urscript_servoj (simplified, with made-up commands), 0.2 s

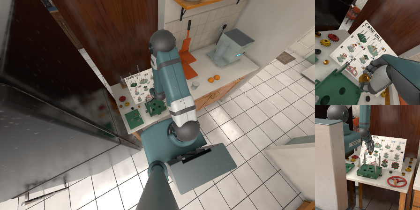R joints 0 49 137 -47 -5, 464 15 193, 6 -6 -100, 99 8 6, 24, tips 15 26 124, 24 66 125, 7 66 125. Torso joints 936. Base. Camera -2 151 1006, 41 -15 -90, -35 -94 0
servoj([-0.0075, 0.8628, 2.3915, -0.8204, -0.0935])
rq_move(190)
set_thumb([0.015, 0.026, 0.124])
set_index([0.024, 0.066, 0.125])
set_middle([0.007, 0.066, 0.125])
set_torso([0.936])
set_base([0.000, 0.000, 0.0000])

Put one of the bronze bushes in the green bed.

servoj([0.0565, 1.0018, 2.3984, -0.9574, -0.1316])
rq_move(229)
set_thumb([0.016, 0.041, 0.120])
set_index([0.023, 0.059, 0.123])
set_middle([0.006, 0.058, 0.122])
set_base([0.000, 0.000, -0.0003])
